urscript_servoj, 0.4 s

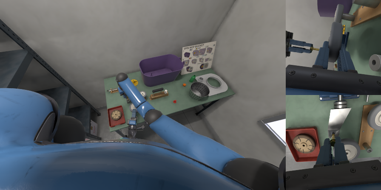R joints -49 43 58 0 -101 -167, 468 231 165, 0 0 -100, 59 -81 0, 12. L joints -50 -27 89 73 63 33, 383 150 83, 99 15 1, 1 0 -100, 23. Torso joints 672. Base. Camera 97 15 853, 51 11 -85, 21 -98 0
servoj([-0.8566, 0.7459, 1.0169, -0.0037, -1.7634, -2.9111]) # right
rq_move(223) # right
servoj([-0.8764, -0.4749, 1.5457, 1.2785, 1.1017, 0.5777]) # left
rq_move(192) # left
set_torso([0.672])
set_base([0.000, 0.000, 0.0000])

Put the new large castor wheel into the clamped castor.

servoj([-0.8566, 0.7450, 1.0189, -0.0037, -1.7645, -2.9111]) # right
rq_move(255) # right
servoj([-0.8533, -0.4513, 1.5221, 1.3763, 1.2383, 0.5316]) # left
rq_move(255) # left
set_base([0.000, 0.000, 0.0001])
